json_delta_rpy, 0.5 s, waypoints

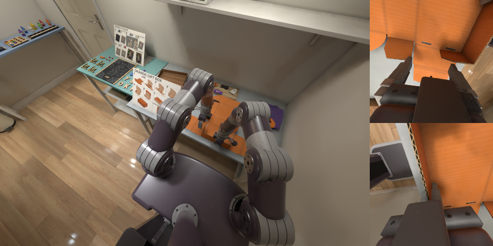R 399 -7 23, -1 0 -100, 100 2 -1, 7. L 483 154 71, 1 0 -100, -100 -3 -1, 94. Base. Camera 1 34 854, 45 25 -86, 49 -87 0

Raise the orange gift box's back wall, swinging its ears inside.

{"right": {"position": {"x": -3.5, "y": -2.0, "z": -2.0}, "rotation": {"roll": -0.2, "pitch": 0.4, "yaw": 0.5}, "grip": 0.01}, "left": {"position": {"x": -13.2, "y": -5.2, "z": -26.0}, "rotation": {"roll": -0.2, "pitch": 1.2, "yaw": -0.3}}, "base": {"forward": -0.1, "left": 0.1, "turn_left": 0.0}}
